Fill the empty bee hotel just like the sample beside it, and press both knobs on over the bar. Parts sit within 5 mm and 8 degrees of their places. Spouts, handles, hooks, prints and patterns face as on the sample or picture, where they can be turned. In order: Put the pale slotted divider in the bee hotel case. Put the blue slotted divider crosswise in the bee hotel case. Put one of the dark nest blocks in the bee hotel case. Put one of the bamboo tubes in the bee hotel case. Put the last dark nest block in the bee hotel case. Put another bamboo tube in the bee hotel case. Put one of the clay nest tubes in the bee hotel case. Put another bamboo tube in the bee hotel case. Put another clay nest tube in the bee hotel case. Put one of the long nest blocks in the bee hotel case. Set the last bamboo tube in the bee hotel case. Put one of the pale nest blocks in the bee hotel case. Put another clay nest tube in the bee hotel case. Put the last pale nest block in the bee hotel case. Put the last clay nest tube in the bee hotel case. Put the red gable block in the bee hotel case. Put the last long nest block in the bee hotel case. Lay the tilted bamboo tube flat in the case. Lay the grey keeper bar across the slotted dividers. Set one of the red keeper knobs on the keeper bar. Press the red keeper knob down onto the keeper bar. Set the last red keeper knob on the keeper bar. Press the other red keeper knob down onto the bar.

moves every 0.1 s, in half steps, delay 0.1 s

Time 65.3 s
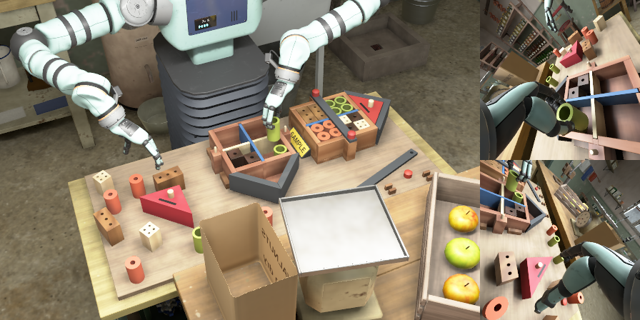C544 R436732489500600500588500453081t513490603i518589604m503590605e364688550 L519743531500600500548500588029t512483604i520440605m505441605e591681592

hold
hold
hold
L502498500506500504500
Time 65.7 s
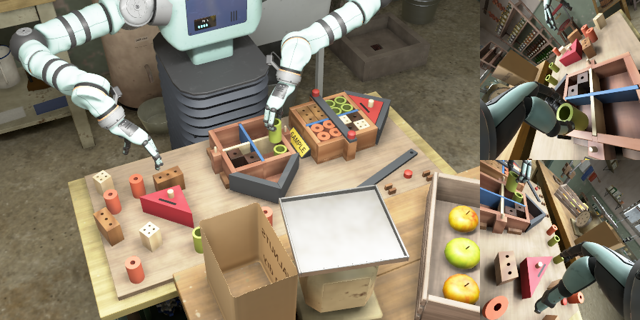C544 R436732489500600500588500453081t513490603i518589604m503590605e364688550 L519743531500600500548500588029t512483604i520440605m505441605e591681592

L502500496513500509500
L503502492515500511500
L503502492515500511500
L502502496509500507500
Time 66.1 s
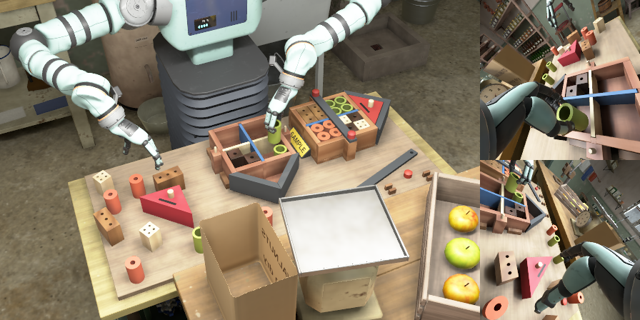C544 R436732489500600500588500453081t513490603i518589604m503590605e364688550 L520744530493599511549494587029t512483604i520440605m505441605e590681591

L502504500504500504500
L502504502
L502502500
L500510504494500498500
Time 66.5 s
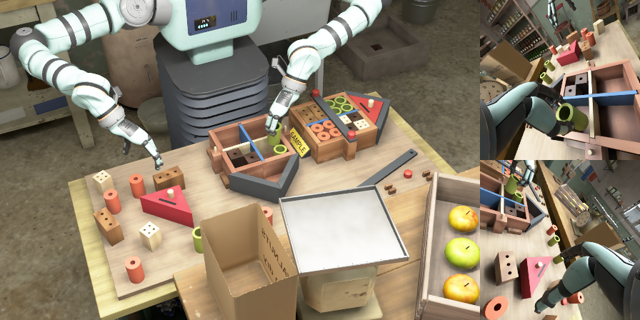C544 R436732489500600500588500453081t513490603i518589604m503590605e364688550 L520745529491599512549494587029t512483604i520440605m505441605e590682591

L499520508490500495500
L499532514486500495500
L497538516484500495500t500491498i499505499m500503499e504528504
L499534512488500495500t500497500i500502500m500501500
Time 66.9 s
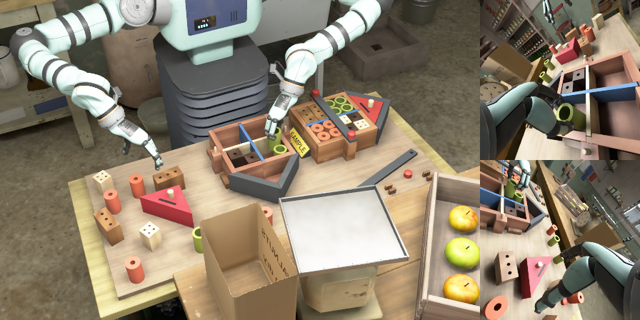C544 R436732489500600500588500453081t513490603i518589604m503590605e364688550 L519752531495600503549500587029t512483604i520440605m505441605e591687591

L501524508t500501500i500499500m500499500
L502514506t500501500i500499500m500499500
L500504502t500502500i500498500m500498500
L500500502t500502500i500497500m500497500
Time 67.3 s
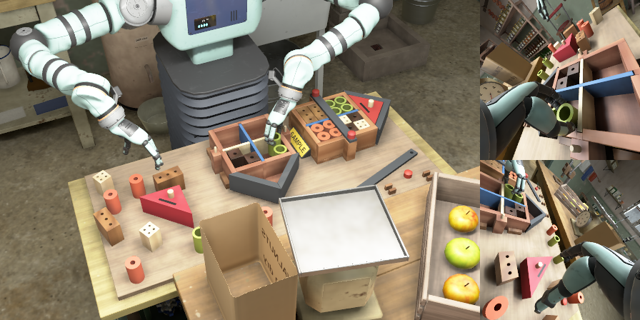C544 R436732489500600500588500453081t513490603i518589604m503590605e364688550 L519756531496600501549501587033t512485605i520438605m505440605e591690592

Lt500503500i500497500m500497500
Lt501502500m500497500
Lt501501500
Lm500498500
hold
Ri501500500m501500500
Ri502500500
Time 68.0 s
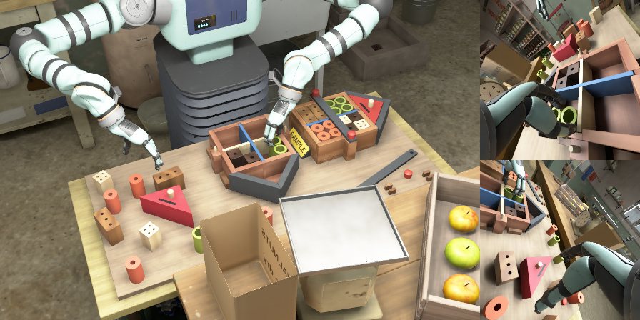C544 R436732489500600500588500453081t513490603i519589604m504590605e364687550 L519756531496600501549501587039t513487605i520435605m505435605e591690592

Rm502500500
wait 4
R497482508t500502501i500495501m500497500 L502482502
R491472515t500508501i500489501m500492500 L502464504
R469482538t500512501i500486501m500488500 L507438507
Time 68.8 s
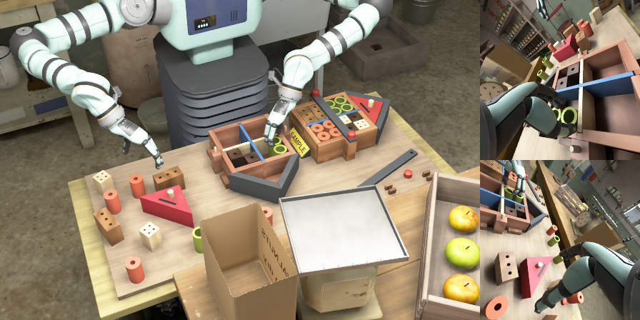C544 R436730489500600500588500453081t513490604i520586605m505588605e363685551 L519754531496600501549501587039t513487605i520435605m505435605e591688592

R449504558t500511501i500488500m500488500 L519418510
R455544555t500509500i500490500m500488500 L541418517
R473580536t500505499i500496500m500495500 L562430525500500498500
R486596519500500500500t500503498i500497500m500495500 L580456529500500496500
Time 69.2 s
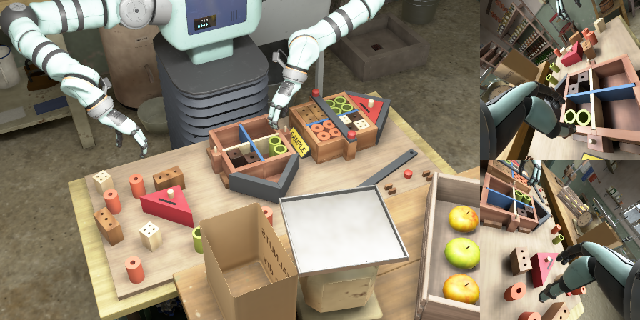C544 R428733498500600500588500453057t513503606i520572606m505575605e358675561 L524740533496600501549501587039t513487605i520435605m505435605e595678597

R495594508t500500499i501500500m500499500 L592480532500500496500
R500572504t500510500i500492499m500492499 L594496534498500496500
R500544504t500502500i500499500m500498500 L586504533
R500520506t500510500i500496500m500495500 L562510525500500498500
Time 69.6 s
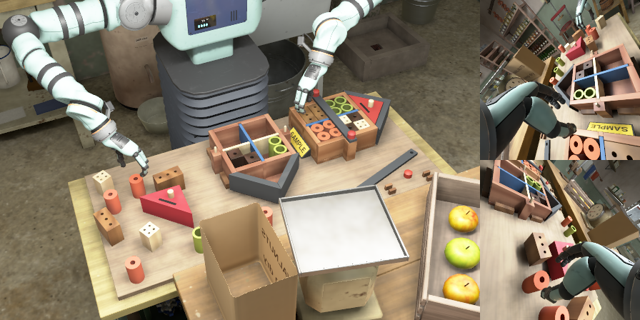C544 R426753500500600500588500453050t513507604i520568605m505570605e357684560 L543734539499600500549501587039t513487605i520435605m505435605e603673614

R500506504t499500500i500503500m500501500 L537514517
Rt500499500m500501500 L515508507
Rt500497500
hold
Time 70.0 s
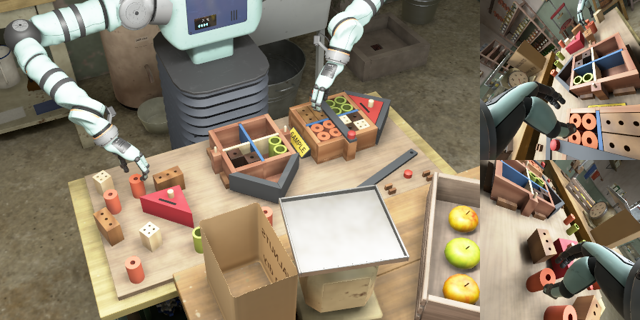C544 R426756501500600500588500453044t513511605i520568605m505568605e357687560 L552737543499600500549500587039t513487605i520435605m505435605e605674621

L500498502
R500498504
R500508502
R500518500t500503500i500497500m500497500
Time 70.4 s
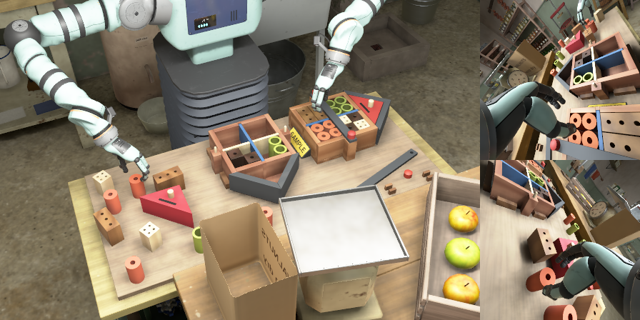C544 R426757501500600500588500453046t513510605i520568605m505568605e357688560 L552737543499600500549500587039t513487605i520435605m505435605e605674621

R500524500t500505500i500495500m500495500
R500522502t500505500i500495500m500495500
R500512504t500505500i500495500m500495500
Rt500505500i500495500m500495500
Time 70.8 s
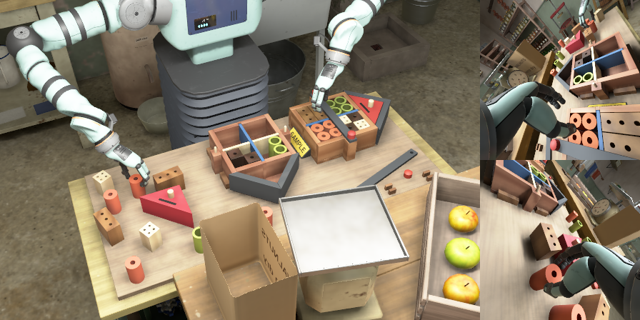C544 R426762501500600500588500453037t513514605i520564605m505563605e357691559 L552737543499600500549500587039t513487605i520435605m505435605e605674621

Ri500495500m500495500
Rt500500499i500495500m500495500
Rt500501500i500499500m500499500
Rt501507499i500499499m500499499
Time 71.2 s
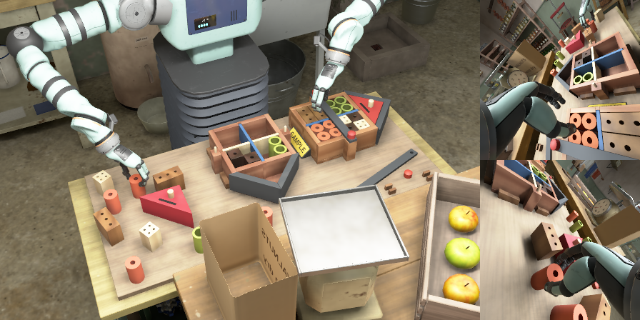C544 R426762501500600500588500453032t512515604i520559605m505559605e357692559 L552737543499600500549500587039t513487605i520435605m505435605e605674621

Rt501512498i499498499m500498499
Rt501513498i499496499m500496499
Rt501511498i499495499
R498498500i500494499m500494498
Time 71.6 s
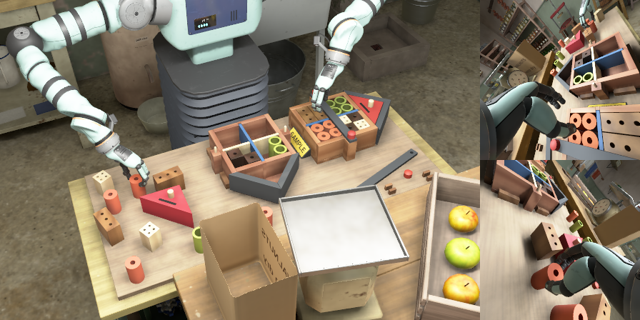C544 R426762501500600500588500453029t513518604i520561605m506560605e357692559 L552737543500600500549500587039t513487605i520435605m505435605e605674621

hold
Rt500510498
hold
hold
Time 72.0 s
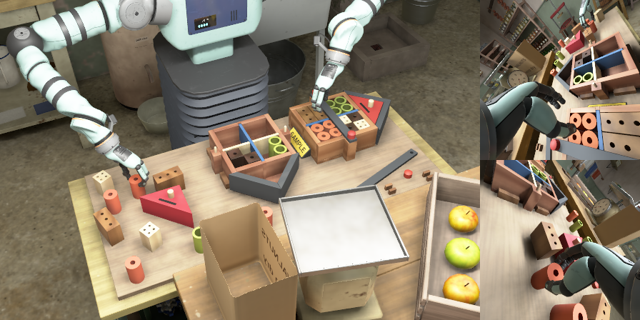C544 R425762500500600500588500453029t513518604i520560605m506559605e357692559 L552737543499600500549500587039t513487605i520435605m505435605e605674621

R500480502
R502460504
R507432507
R515410509
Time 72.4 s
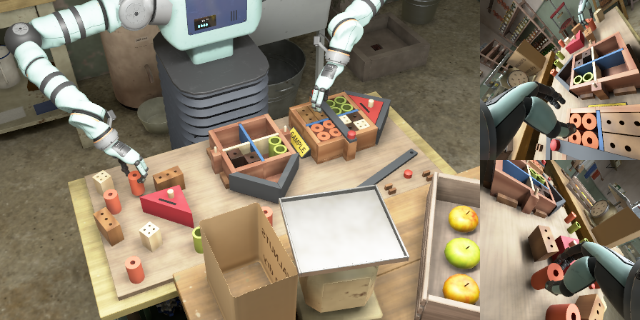C544 R426755501500600500588500453029t513518604i520560605m506559605e357686560 L552737543500600500549500587039t513487605i520435605m505435605e605674621

R535406519
R554416530
R573444538
R587470545
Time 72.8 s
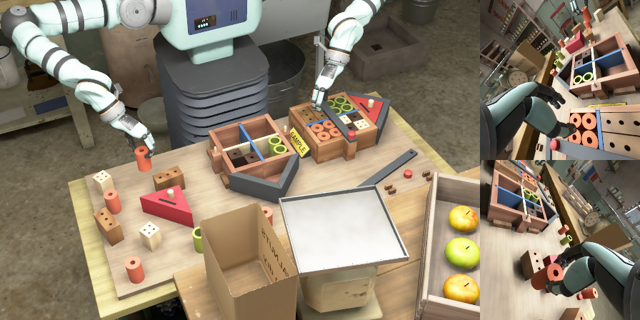C544 R437738506499600500588500453029t513518604i520560605m506559605e358679559 L552737543499600500549500587039t513487605i520435605m505435605e605674621

R594486548
R596494550
R596498550
R594498550
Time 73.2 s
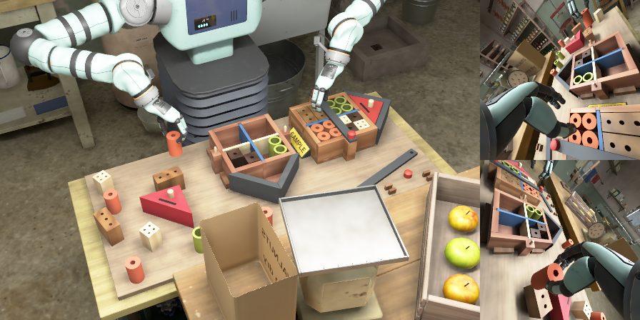C544 R458737516499600500588500453029t513518604i520560605m506559605e366692547 L552737543500600500549500587039t513487605i520435605m505435605e605674621

R594496550
R596498550
R592506550
R583514545
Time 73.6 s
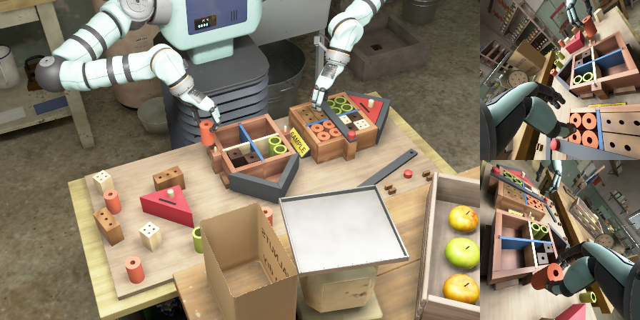C544 R479738527499600500588500453029t513518604i520560605m506559605e385703533 L552737543500600500549500587039t513487605i520435605m505435605e605674621

R556522531
R527524516
R507516507
R498506504
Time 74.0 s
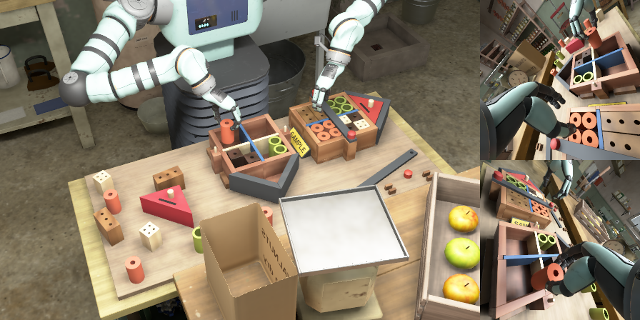C544 R487743531500600500588500453029t513518604i520560605m506559605e394709530 L552737543499600500549500587039t513487605i520435605m505435605e605674621

hold
hold
hold
R498502502
R496506504500500498500
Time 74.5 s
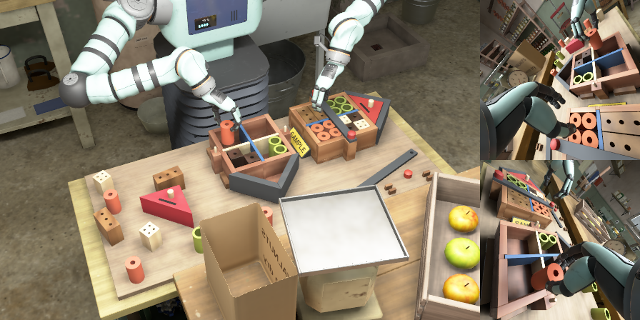C544 R487744531500600500588500453029t513518604i520560605m506559605e393709530 L552737543499600500549500587039t513487605i520435605m505435605e605674621

R496514504t502511498i499494499
R498524502
R498534500
R498540498t501508498i499496499m500496499
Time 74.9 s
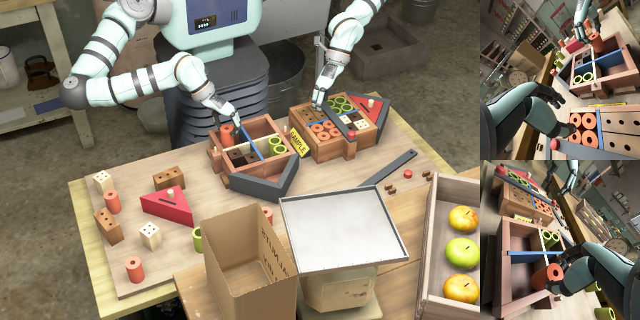C544 R486749531501600500588499452029t514518604i520560605m506559605e392713532 L552737543499600500549500587039t513487605i520435605m505435605e605674621

R498538500t500503500i500499500m500499500
R498530500t499500500i500501500m500501500
R498514502t500499500i500501500m500501500
R498502502t500498500i500502500m500502500
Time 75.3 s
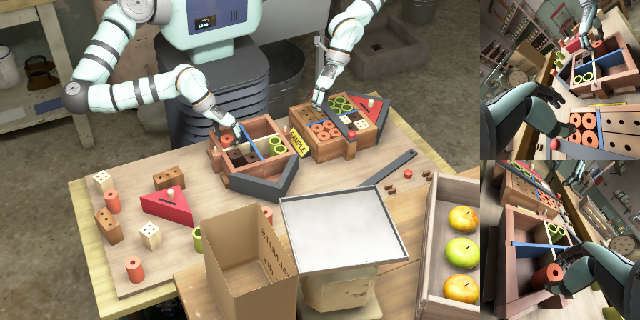C544 R486756530501600500588499453032t513516605i520562605m506560605e391718534 L552737543499600500549500587039t513487605i520435605m505435605e605674621

Rt500498500i500502500m500502500
Rt500497500i500503500m500504500
R500498502
hold
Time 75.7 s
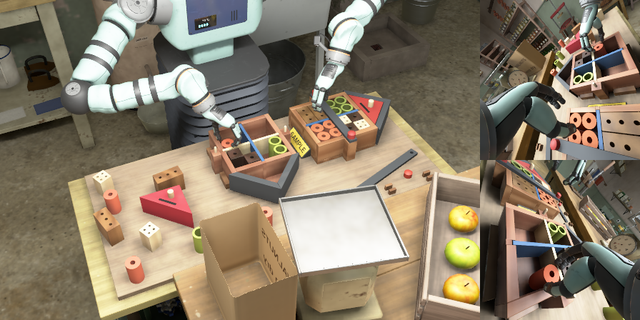C544 R486757530501600500588499453038t513514605i520564605m506564605e391718535 L552737543499600500549500587039t513487605i520435605m505435605e605674621

R500494502t500499500i500502500m500503500
R498482500t500497500i500504500m500504500
R499472490
R503468460500502500500
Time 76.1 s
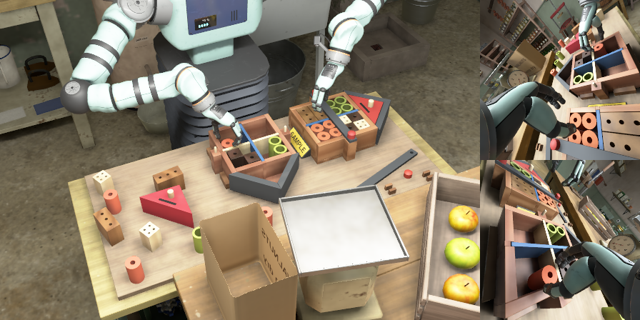C544 R486754530501600500588499453042t513512605i520567605m506567605e391717534 L552737543499600500549500587039t513487605i520435605m505435605e605674621

R508468430500506500500
R507476410500508500500
R508484402498508500500
R508490400498508500500
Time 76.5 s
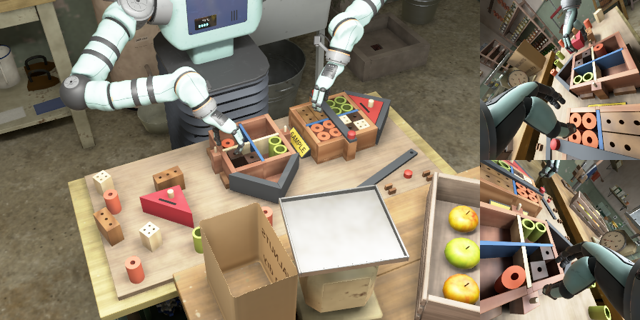C544 R488749511500600500586500448045t513511605i520568605m506568605e394711530 L552737543499600500549500587039t513487605i520435605m505435605e605674621

R508494400500508500500
R508496400498508500500
R510500400498508500500
R510504402498508500500
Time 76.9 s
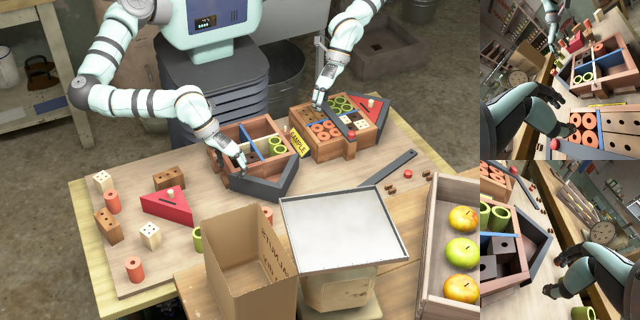C544 R490749491500600501583500444045t513511605i520568605m506568605e399710528 L552737543499600500549500587039t513487605i520435605m505435605e605674621

R508506402498508500500
R508512406498508500500
R507522416498506500500
R505526444498504500500
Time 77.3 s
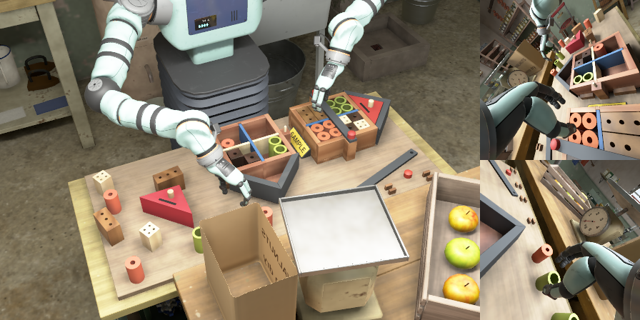C544 R492752468500600501579500439045t513511605i520568605m506568605e414710525 L552737543499600500549500587039t513487605i520435605m505435605e605674621

R502524472
R499516492496502502500
hold
hold
